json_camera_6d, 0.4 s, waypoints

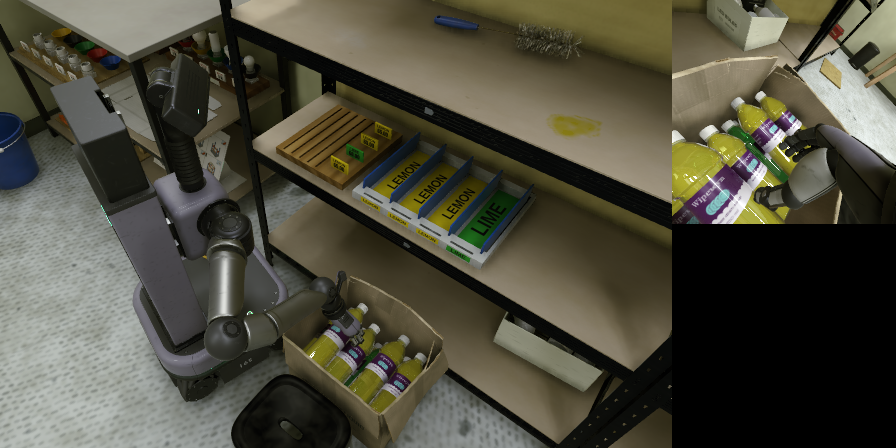R 36 299 1346, -8 46 88, 77 59 -24, 55, tips 13 6 105, 18 73 106, 3 73 105, -11 74 102. Base. Camera 1521, 0 -67 -74
{"arm": {"position": [0.036, 0.299, 1.346], "rotation": [0.633, -0.662, 0.401, 0.771, 0.589, -0.243], "gripper": 0.055, "thumb": [0.013, 0.006, 0.105], "index": [0.018, 0.073, 0.106], "middle": [0.003, 0.073, 0.105], "ring": [-0.011, 0.074, 0.102]}, "base": [0.000, 0.000, 0.000]}

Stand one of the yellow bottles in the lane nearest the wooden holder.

{"arm": {"position": [-0.006, 0.324, 1.417], "rotation": [0.652, -0.616, 0.441, 0.758, 0.527, -0.384], "gripper": 0.076, "thumb": [0.013, -0.005, 0.105], "index": [0.018, 0.084, 0.106], "middle": [0.003, 0.084, 0.105], "ring": [-0.011, 0.084, 0.102]}, "base": [0.000, 0.000, 0.000]}
